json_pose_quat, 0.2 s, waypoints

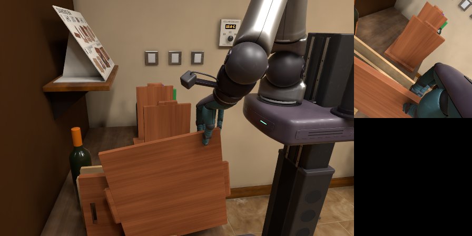R 361 150 367, 5 0 -100, 9 -100 0, 6, tips 16 33 125, 19 54 126, 5 54 125, -13 52 122, -27 50 109. Base. Camera 526 666 631, -17 -92 -37, -99 17 2
{"arm": {"position": [0.361, 0.150, 0.367], "rotation": [0.001, -0.999, -0.045, -0.027], "gripper": 0.006, "thumb": [0.016, 0.033, 0.125], "index": [0.019, 0.054, 0.126], "middle": [0.005, 0.054, 0.125], "ring": [-0.013, 0.052, 0.122], "little": [-0.027, 0.050, 0.109]}, "base": [0.000, 0.000, 0.000]}

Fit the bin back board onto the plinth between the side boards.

{"arm": {"position": [0.327, 0.149, 0.387], "rotation": [0.002, -0.999, -0.040, -0.017], "gripper": 0.000, "thumb": [0.018, 0.061, 0.113], "index": [0.020, 0.039, 0.119], "middle": [0.004, 0.049, 0.122], "ring": [-0.012, 0.046, 0.120]}}
